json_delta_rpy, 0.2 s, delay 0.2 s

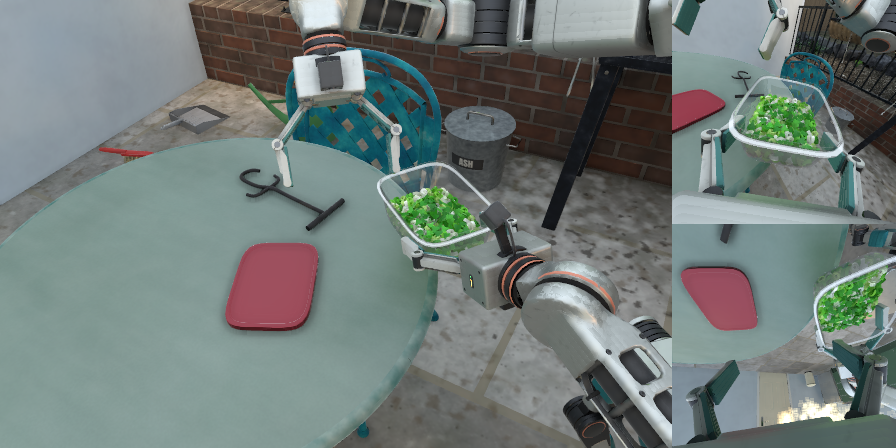R 659 -323 899, 7 62 -78, -100 9 -1, 144. L 518 -257 814, 14 -93 -35, -99 -15 0, 121. Camera 765 303 1360, -11 -75 -65, -97 21 -9

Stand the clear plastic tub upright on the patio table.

{"right": {"position": {"x": -44.1, "y": 5.6, "z": -3.9}, "rotation": {"roll": -0.5, "pitch": -0.1, "yaw": 4.7}}, "left": {"grip": 0.70}}
